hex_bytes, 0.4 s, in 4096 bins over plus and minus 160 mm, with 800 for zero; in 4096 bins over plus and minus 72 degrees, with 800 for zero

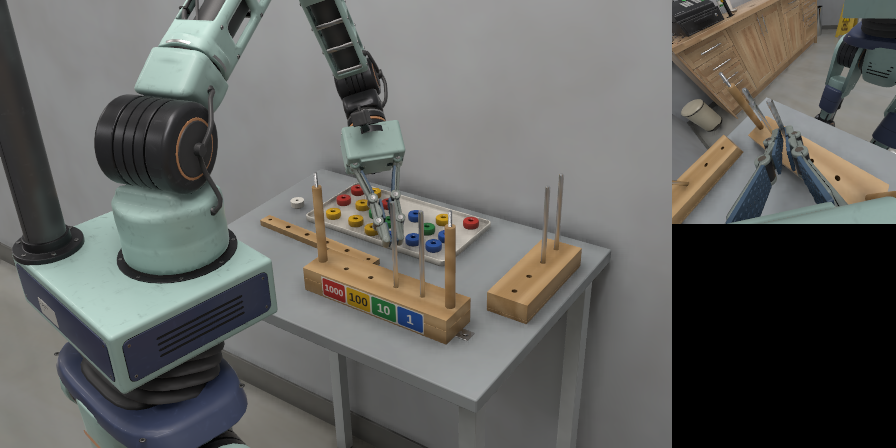R 43 649 1124, 14 62 -77, -99 2 -16, 7. Base. Camera 781, -3 49 87, 100 7 0

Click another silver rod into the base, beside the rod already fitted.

800800800800800800D6F800800800
